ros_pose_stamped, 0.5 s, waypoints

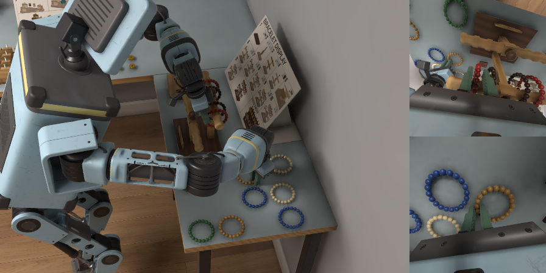R 607 -213 13, 0 0 -100, -39 92 -1, 11. L 477 -59 203, 26 -4 -96, 11 99 -1, 22. Base. Camera 92 -1253 1481, 21 64 -74, 96 -29 1
right_pose: {position: {x: 0.6071, y: -0.2133, z: 0.0131}, orientation: {x: -0.197, y: 0.980, z: -0.003, w: 0.001}}
right_gripper: {position: 0.0115}
left_pose: {position: {x: 0.4774, y: -0.0586, z: 0.2027}, orientation: {x: 0.055, y: 0.990, z: -0.011, w: 0.132}}
left_gripper: {position: 0.0222}
base: {forward: 0.0000, left: 0.0000, turn_left: 0.000}

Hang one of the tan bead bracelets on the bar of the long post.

right_pose: {position: {x: 0.5879, y: -0.2075, z: 0.0531}, orientation: {x: -0.179, y: 0.983, z: 0.039, w: 0.010}}
right_gripper: {position: 0.0064}
left_pose: {position: {x: 0.4362, y: -0.0565, z: 0.2327}, orientation: {x: 0.055, y: 0.990, z: -0.012, w: 0.129}}
